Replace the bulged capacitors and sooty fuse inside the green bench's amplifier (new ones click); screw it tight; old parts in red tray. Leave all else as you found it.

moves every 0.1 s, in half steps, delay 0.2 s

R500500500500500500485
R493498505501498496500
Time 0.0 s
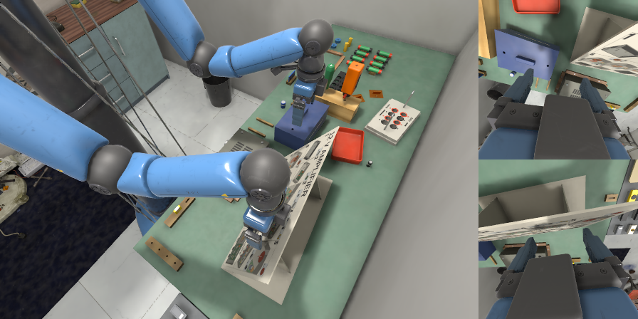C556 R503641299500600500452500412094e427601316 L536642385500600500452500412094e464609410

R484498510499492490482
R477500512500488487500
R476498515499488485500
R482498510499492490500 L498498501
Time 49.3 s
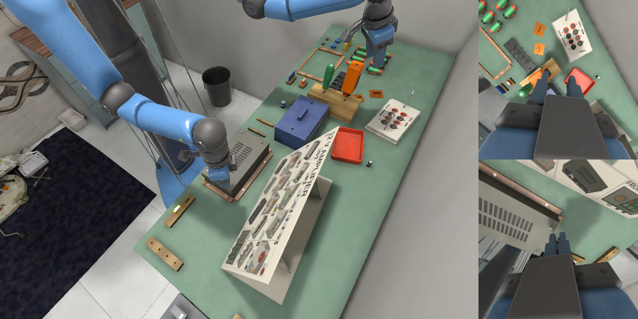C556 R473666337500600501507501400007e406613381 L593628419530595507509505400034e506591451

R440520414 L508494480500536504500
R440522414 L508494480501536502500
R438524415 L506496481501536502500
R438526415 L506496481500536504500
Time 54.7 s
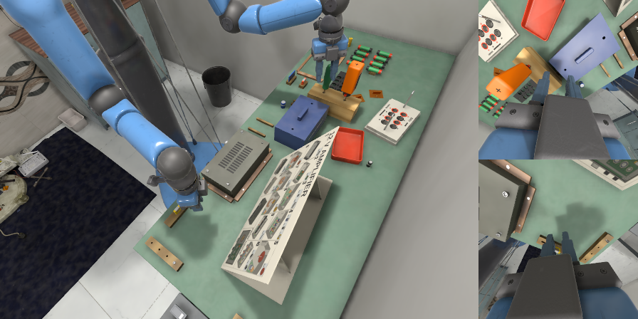C556 R455671328500600500507500400017e397615383 L557645423506599487400506500034e484608464

R546488593 L431558554507530501500
R548490593 L433562550507532501500
R548492594 L443568543507532501500
R548496594 L453572535509534500500
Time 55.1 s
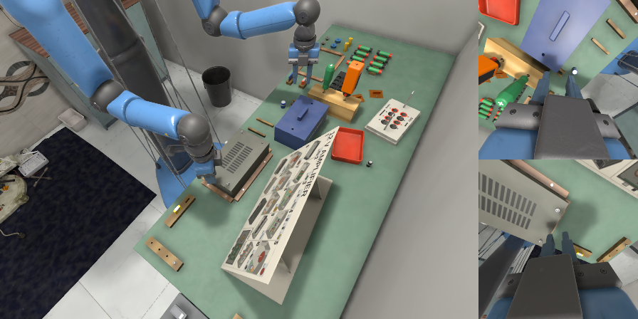C556 R465668348499600500507500400017e396616388 L541657435503600491403505522034e467614472

R548500594 L467574524510534502500
R547504595 L479574511508534503500
R546510593 L490558503505526502500
R546514593 L497538499504516500500
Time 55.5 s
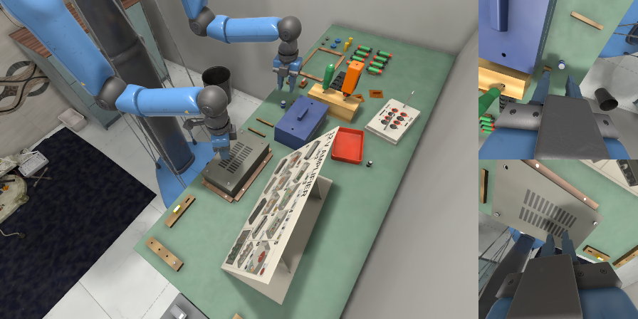C556 R475667369500600500507500400017e399615390 L530673443501600497412502547034e457616477

R542518591 L501518497502508499500
R537520585
R524528560
R514534531
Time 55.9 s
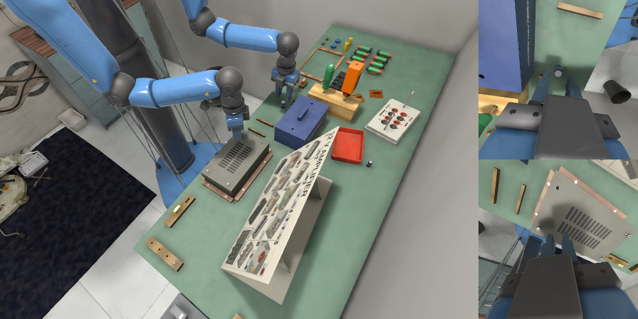C556 R485669389499600500507500400017e405614392 L529682443500600500419500559034e457616477

R505530511
R503520501
R500510500
hold
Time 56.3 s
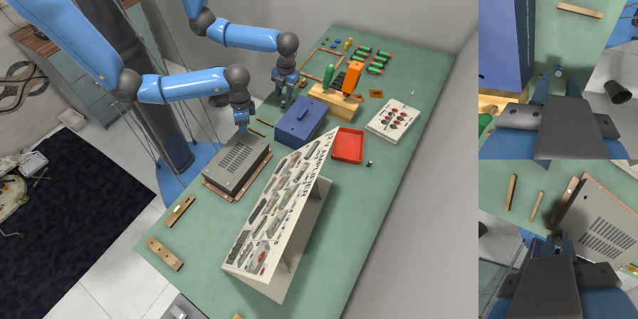C556 R488676398499600500507500400017e409614394 L529682443500600500419500559034e457616477

R500500500
R500500500500500500482
hold
L500500500
hold
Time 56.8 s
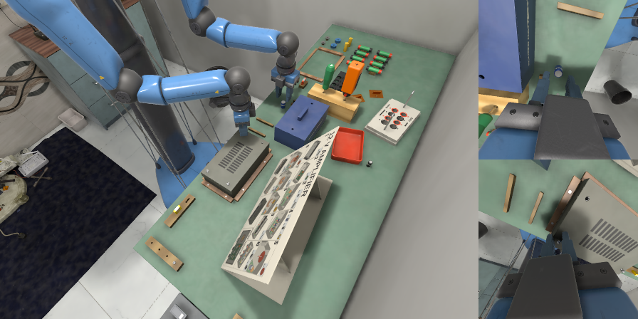C556 R488677398500600501507501400017e409614394 L529682443500600500419500559034e457616477

hold
hold
R500498500
R500494500
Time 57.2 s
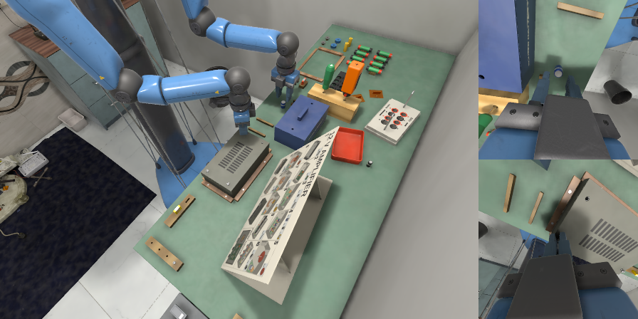C556 R488677398500600501507501400007e409614394 L529682443500600500419500559034e457616477

R500490500
hold
R500498500
hold
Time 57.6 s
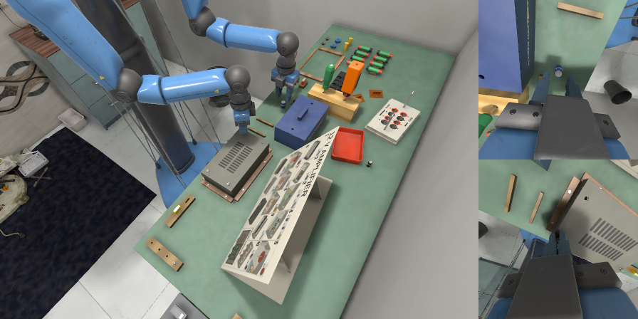C556 R488676398500600501507501400007e409614394 L529682443500600500419500559034e457616477

hold
R500488500 L499510503
R499476498 L499522503
R492464488 L499530503
R484458472 L500530500
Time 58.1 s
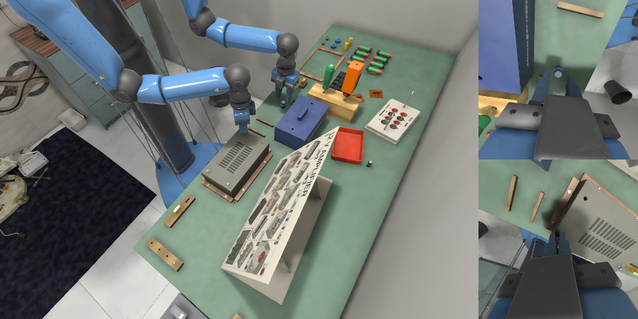C556 R488674398500600501507501400007e409614394 L529684443500600500419500559034e457616477

R470462446 L500526500
R456474424 L500522500502500499466
R448482412
R446488408 L499502498
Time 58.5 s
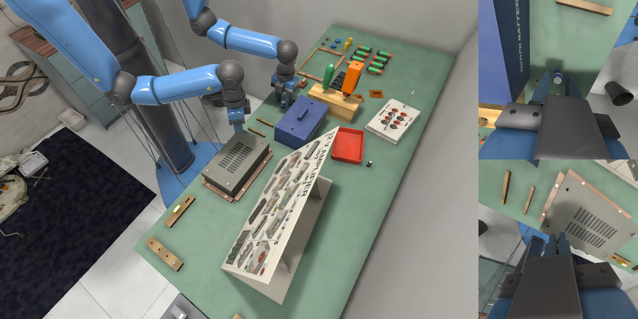C556 R483666389500600501507501400007e405614393 L529690443500600500419500559034e457616476

R446494408
R449498409
R448502408
R448506408
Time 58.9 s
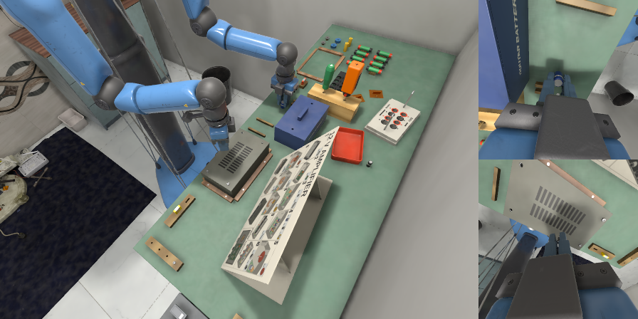C556 R472664369500600501507501400007e396616390 L529691443500600501419500559018e458616476

R450510407
R450512407
R448516408
R449518409
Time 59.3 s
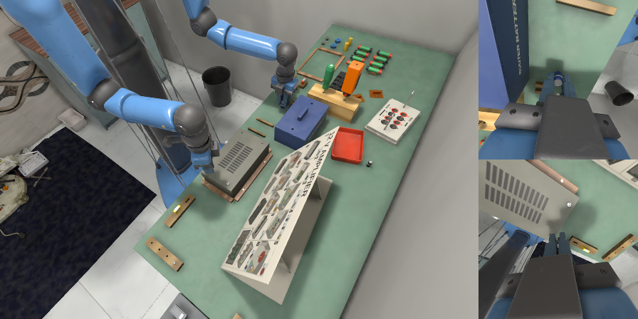C556 R461665349500600501507501400007e393616389 L529691443500600500419500559018e458616476

R451520408
R451520408
R451522408
R451524408
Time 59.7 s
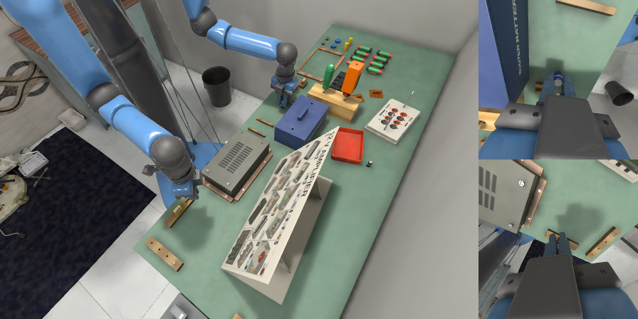C556 R449669330500600501507501400007e393616386 L529691443500600500419500559018e458616476

R451526408
R452528410
R453526414
R457524421
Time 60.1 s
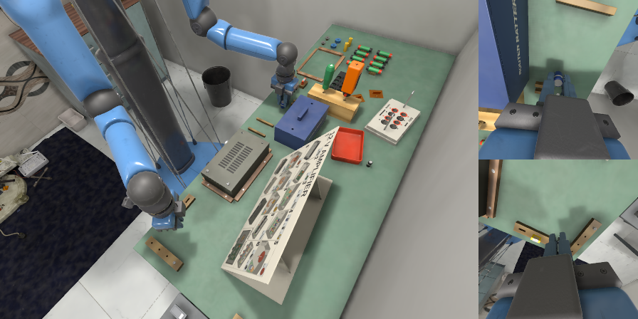C556 R439675310500600501507501400007e396615378 L529691443500600501419500559018e458616476

R467518440
R481510463
R491504482
hold
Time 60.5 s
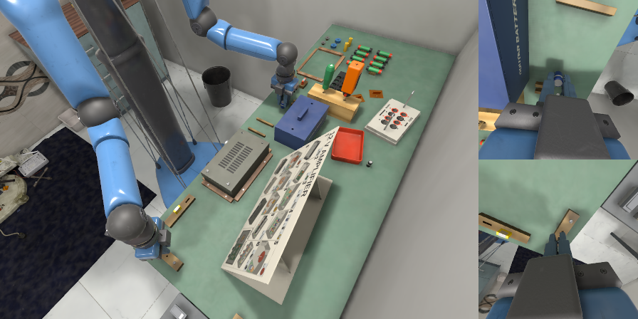C556 R430680295500600501507501400007e398612368 L529691443500600501419500559018e458616476

hold
hold
R500506500 L500488500
R500512500 L500476500
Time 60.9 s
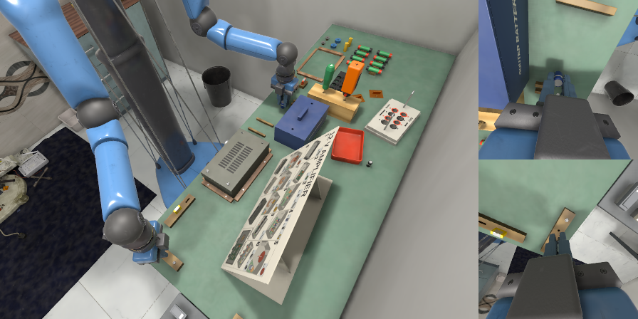C556 R430680294500600501507501400007e398612366 L529691443500600500419500559018e458616476

R500514500 L500460500
R500512500 L500450500
R500508500 L498454501
L498468501
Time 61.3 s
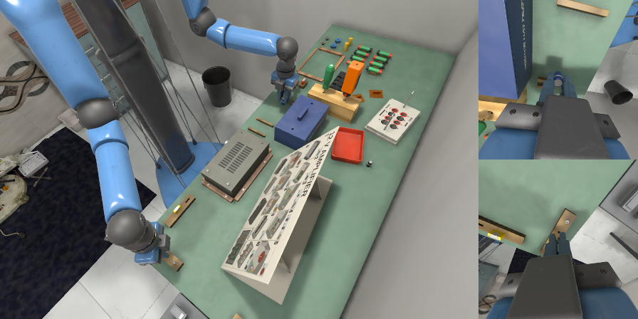C556 R430682294500600501507501400007e398611366 L529684443501600500419500559018e457616477

L500482500
hold
hold
hold
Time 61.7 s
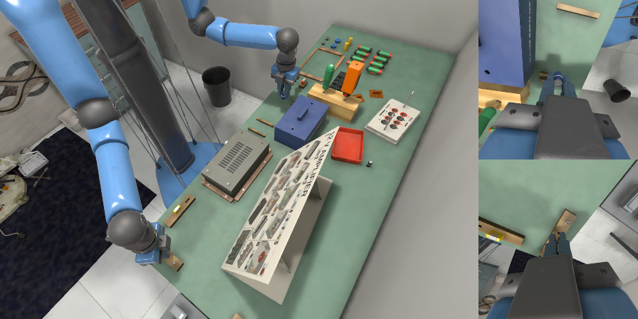C556 R430683294500600501507501400007e398611366 L529678443500600501419500559018e456616477

hold
R498510501
R498520501
R499522498
R501518497
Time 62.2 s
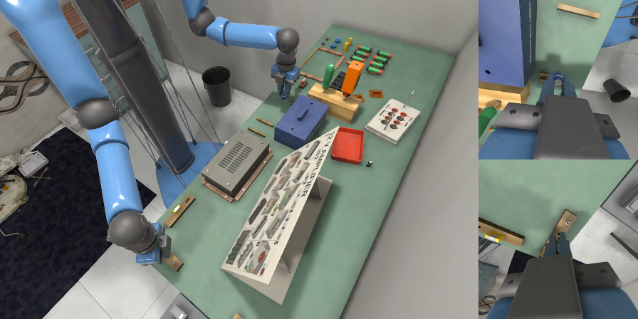C556 R429685294500600501507501400007e398611366 L529678443500600501419500559018e456616477

R500516500
R501512502
hold
R500500500
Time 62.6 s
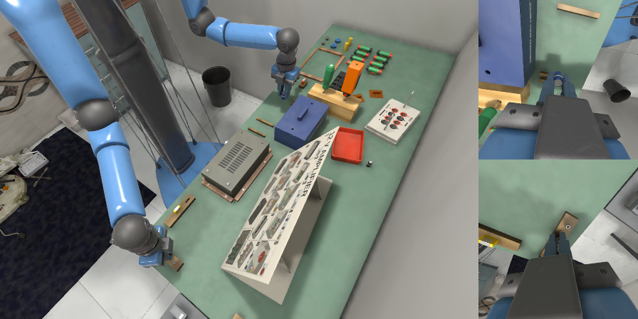C556 R430689294500600501507501400007e399611365 L529678443500600501419500559018e456616477

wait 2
R500502500
R500504500500500500510
R500504500
hold
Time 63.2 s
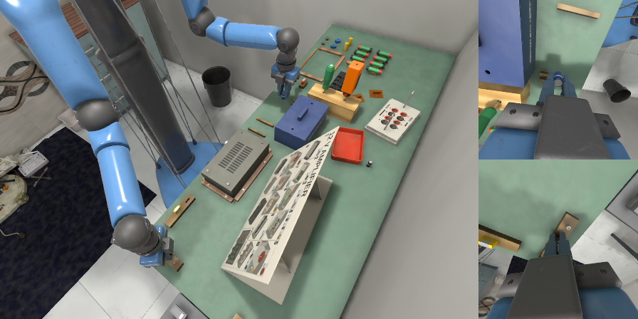C556 R430689294500600501507501400007e399611364 L529678443500600501419500559018e456616477

hold
hold
hold
hold
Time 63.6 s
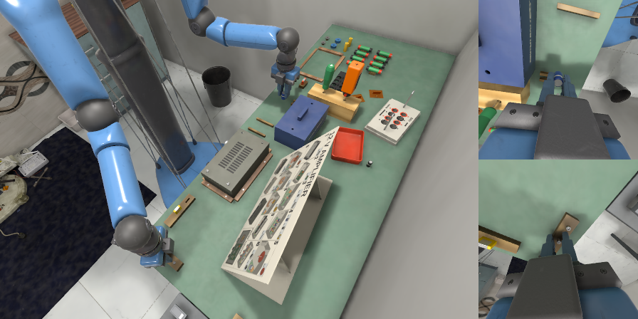C556 R430690294500600501507501400017e399611364 L529678443500600501419500559018e456616477

hold
hold
R498486501 L499488494
R502472504 L497474481
R515466517 L497456463
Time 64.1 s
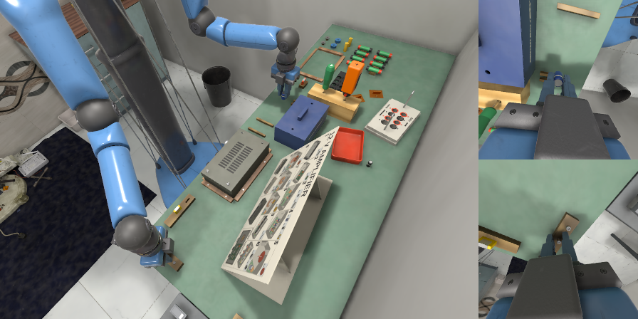C556 R430690294500600501507501400017e399611364 L529678443500600501419500559018e456616477

R531466534 L498440447
R549468551 L503436431
R562470563 L509440421
R567470569 L519450414499500503500
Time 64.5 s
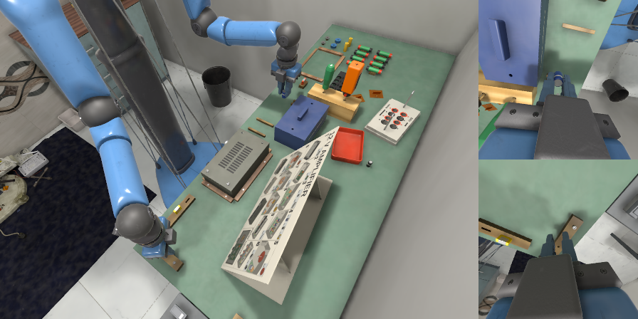C556 R434682299500600500507500400017e398612368 L528667434501600501419500559018e459616475

R567470569 L523460409
R566470567 L527472408
R566470567 L530484406
R567472569 L532500409
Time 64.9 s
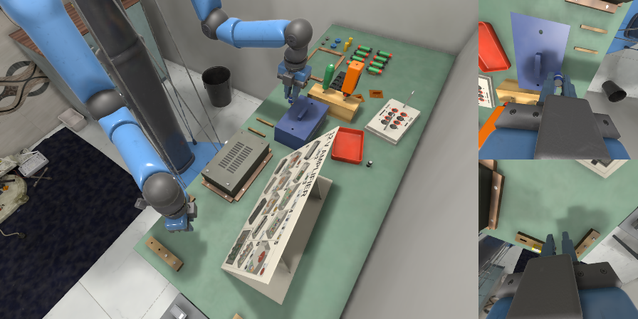C556 R449676314499600500507500400017e399614376 L532658415500600501419499559018e470613465

R568476571 L529510417
R569482573 L522512442
R565492574 L514510466
R562502572 L506506486
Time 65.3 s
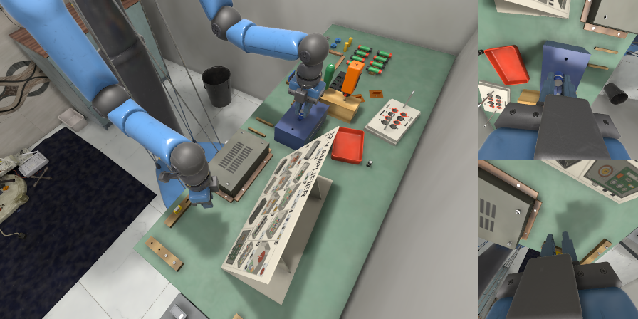C556 R463670329499600500507500400017e402614380 L539658396499600501419499559018e481606451

R553514563 L503502496
R533526542
R515532520
R505528504
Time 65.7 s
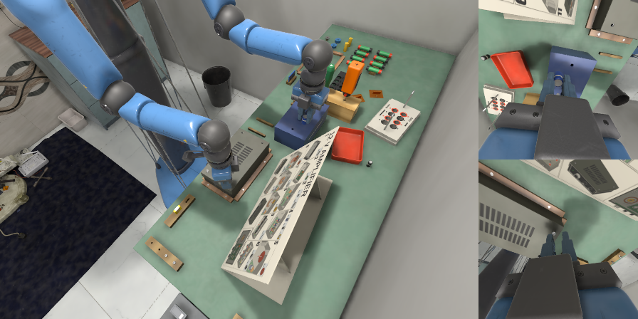C556 R476672343499600500507500400017e406614382 L540659393500600500419499559018e483604448

R500520500
R498512501
hold
hold
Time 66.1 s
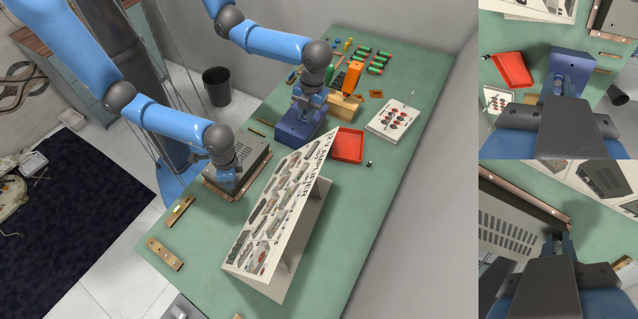C556 R477677345499600501507501400017e407613382 L540659392500600500419499559018e483604448

R500498500500500500482
hold
hold
hold
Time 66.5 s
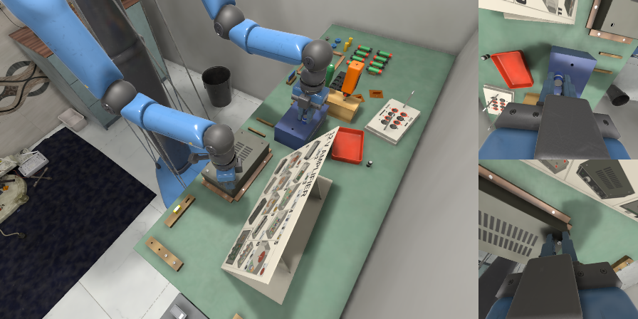C556 R477677345500600501507501400017e407613382 L540659393500600500419499559018e483604448

hold
hold
hold
R500494500
R500492500
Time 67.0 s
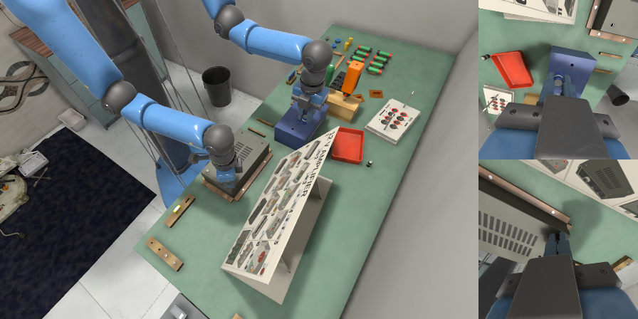C556 R477677345500600501507501400007e407613382 L540659393500600500419499559018e483604448

R500494500
hold
hold
R498488501 L498514501
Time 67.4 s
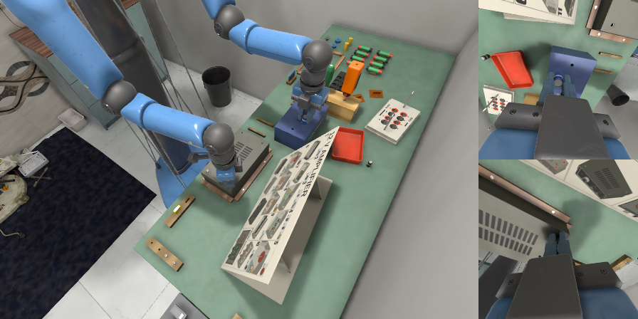C556 R477676345499600501507501400007e407613382 L540659393500600500419499559018e483604448

R497476499 L498530501
R489466492 L500540500499500498500
R479460481 L500542500
R458470461 L498536501
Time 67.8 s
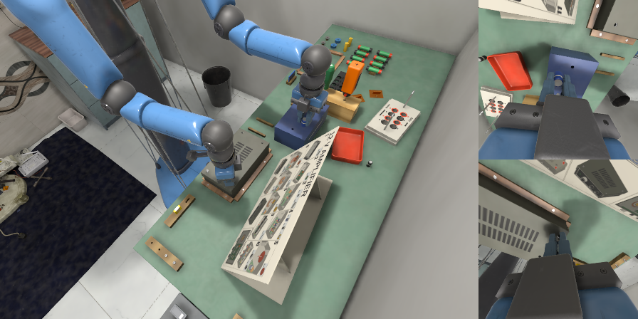C556 R477673345500600500507501400007e406613382 L540664393500600500419499559018e483604448

R437486443 L500524500500502500512
R423500434 L499510498
R421508433 L499502498499500498500
R423512434
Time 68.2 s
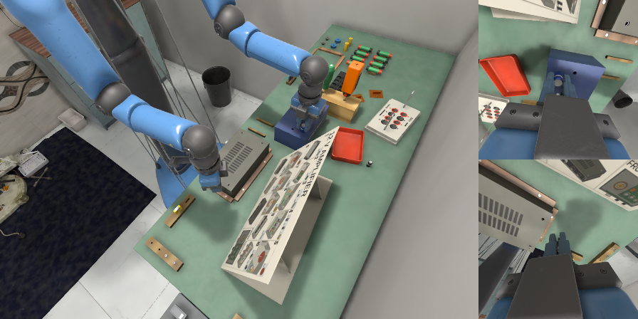C556 R466668335500600501507501400007e402614382 L540670393500600500420500559018e483604448

R424516436
R425520437
R424524436
R424526436
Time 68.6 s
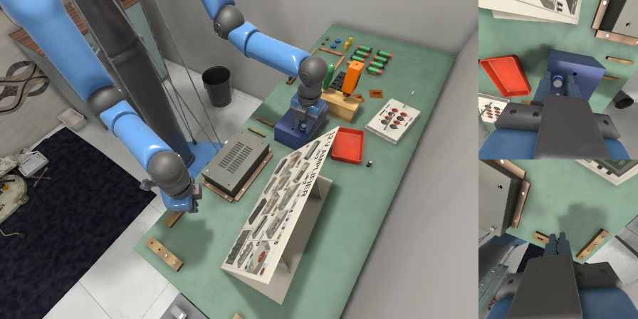C556 R449671321500600501507501400007e397615381 L540671393501600500419501559030e483604448

R425526437
R429526440
R433524444
R451516458
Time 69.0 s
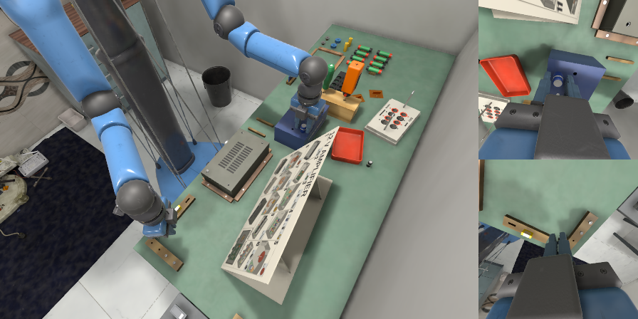C556 R432677307500600501507501400007e395615377 L540671393501600500419501559030e483604448

R471508474
R487504489
R496500497
hold
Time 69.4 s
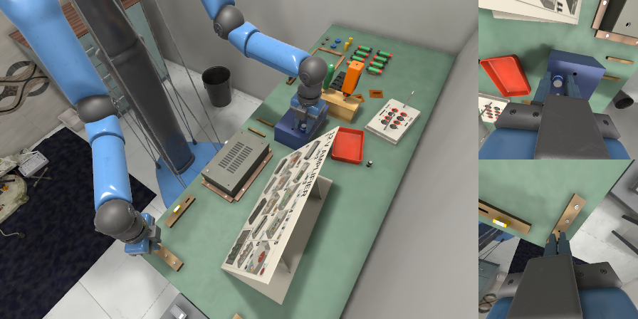C556 R423680299500600501507501400007e394614373 L540671392501600500419501559030e483604448

hold
R500506500 L500488500
R500512500 L500474500
R500514500 L500458500
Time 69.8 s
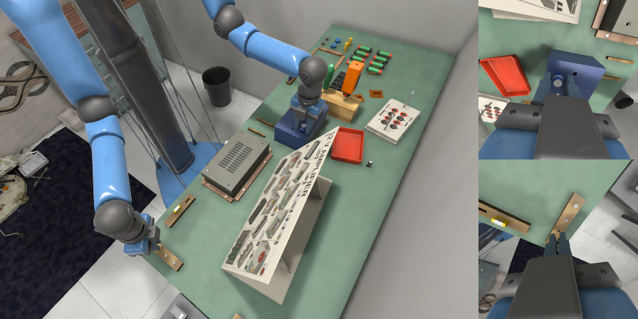C556 R423680299500600501507501400007e394614373 L540670393501600500419501559030e483604448

R500514500 L498448501
R500508500 L498454501
L498468501
L500484500
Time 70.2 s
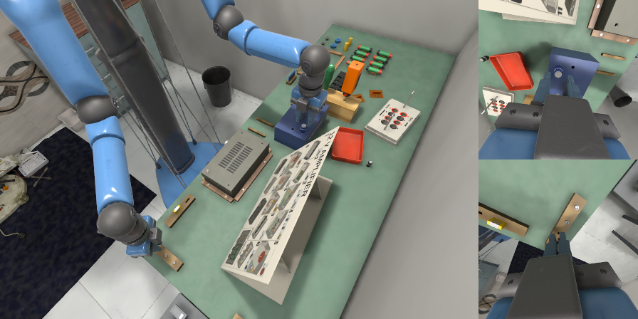C556 R423683299500600501507501400007e394614372 L540661393501600500419501559030e482605448

hold
hold
hold
hold
R501510502
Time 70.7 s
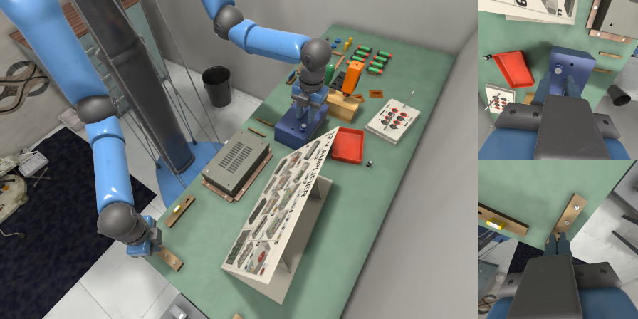C556 R423683299500600501507501400007e394614372 L540658393501600500419501559030e483604448

R501522502
R501522502
R500518500
R502516499
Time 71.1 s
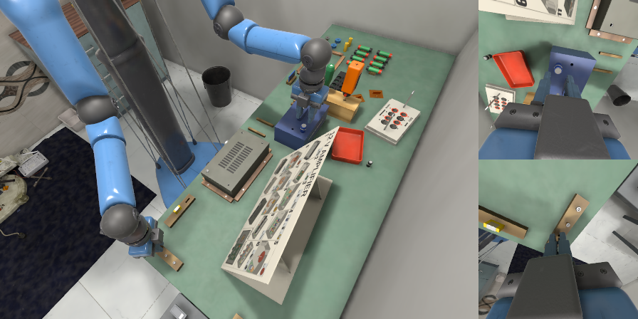C556 R423686299499600501507501400007e395614372 L540658393501600500419501559030e483604448

R500512500
hold
hold
R500500500
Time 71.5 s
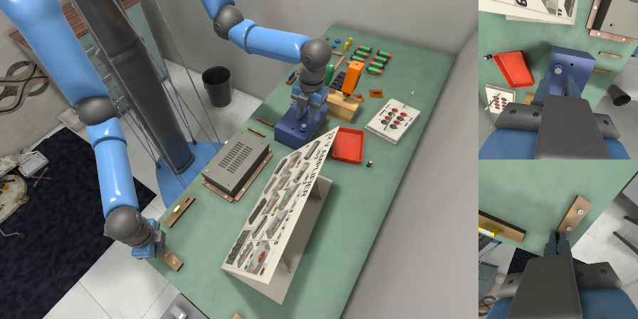C556 R423689299500600501507501400007e395613371 L540658392501600500419501559030e483604448

hold
R500500500
R500502500
R500504500500500500510
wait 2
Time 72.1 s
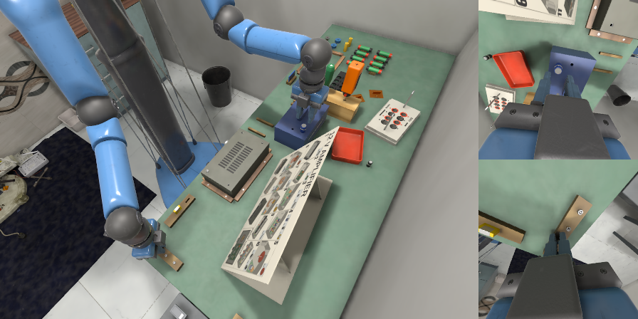C556 R423690299500600501507501400007e395613371 L540658393501600500419501559030e483604448

hold
hold
hold
R498486501
R502474504
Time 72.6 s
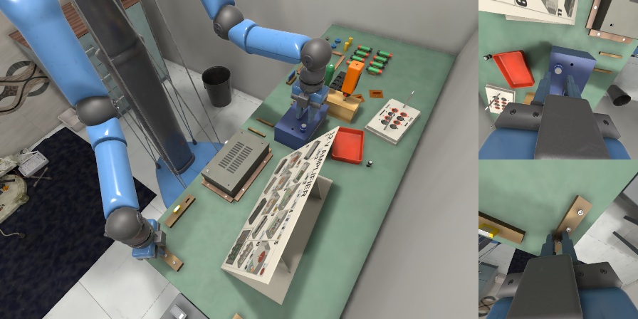C556 R423690299500600501507501400017e395613371 L540658393501600500419501559030e483604448

R510468520
R523464540
R536464560
R546466576
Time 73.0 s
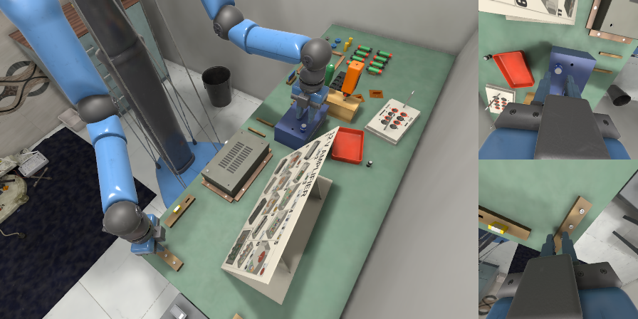C556 R425685302500600501507501400017e394614373 L540658392501600500419501559030e483604448

R548468581
R550466580
R550468580
R550470580
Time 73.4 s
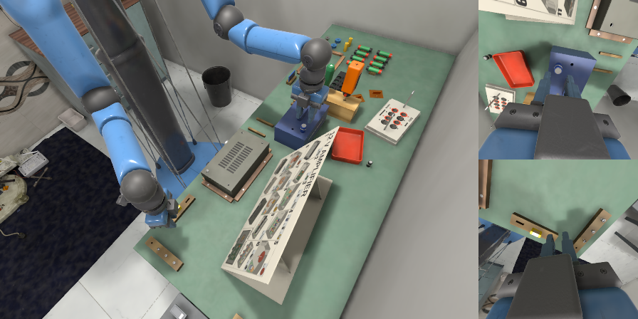C556 R436676320499600500507500400017e391616386 L540658393501600500419501559030e483604448

R551474582
R552478584
R553486585
R553494585
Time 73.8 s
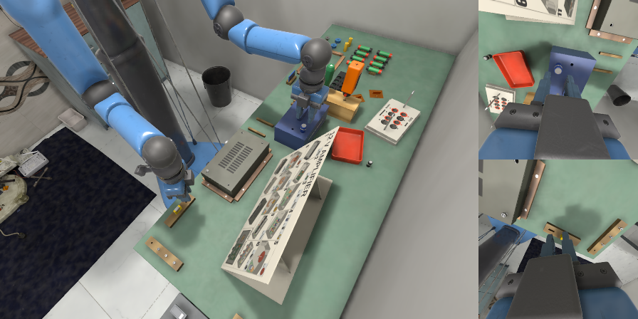C556 R446670335499600500507500400017e389616390 L540658392501600500419501559030e483604448

R550506580
R541516571
R526528547
R512534523
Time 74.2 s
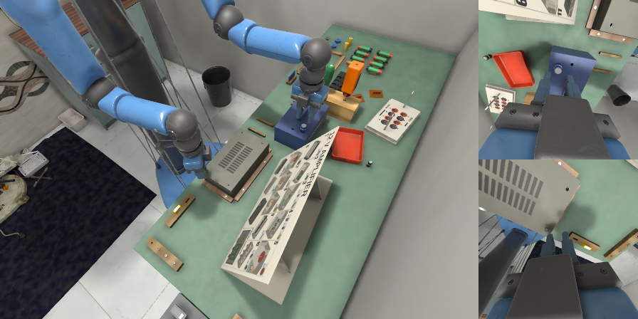C556 R456670353499600500507500400017e387616392 L540658393501600500419501559030e483604448

R504530507
R501520502
R500510500
hold
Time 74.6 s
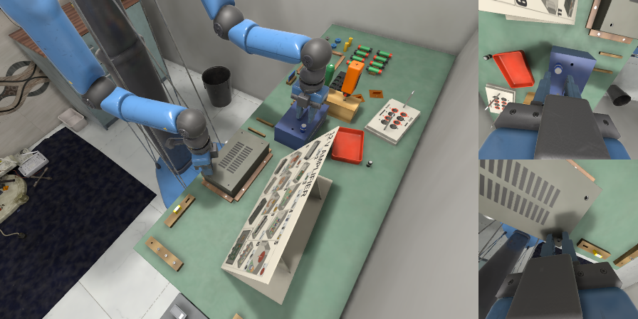C556 R459676358499600500507500400017e387616392 L540658393501600500419501559030e483604448

hold
R500500500500500500482
hold
hold
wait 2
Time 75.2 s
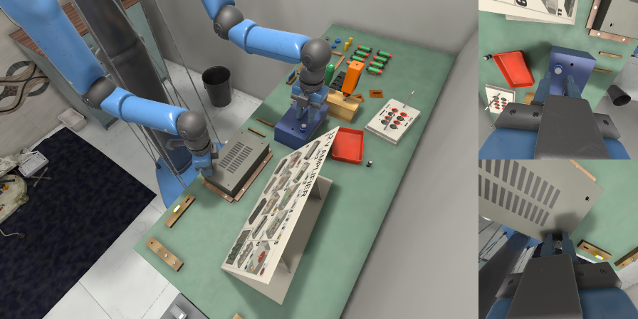C556 R459677358499600501507501400017e387616392 L540658393501600500419501559030e483604448

hold
hold
R500494500
R500490500
hold
